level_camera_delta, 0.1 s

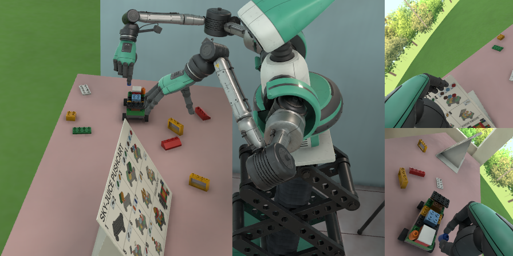R -136 1140 1940, 0 100 -3, -7 -3 -100, 5, tips 15 31 124, 16 57 126, 6 44 66, -10 42 59, -22 41 54. L 14 929 1441, 0 100 0, 100 0 -6, 96, tips 15 12 123, 21 -106 124, 4 -106 125, -12 -107 122, -28 -104 102. Base. Camera 1251, 5 57 82, 100 -8 0

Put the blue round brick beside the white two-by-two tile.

R500500502501500500495t501506498i501493498m500500500r500500500l501500500 L500500500 B500500500
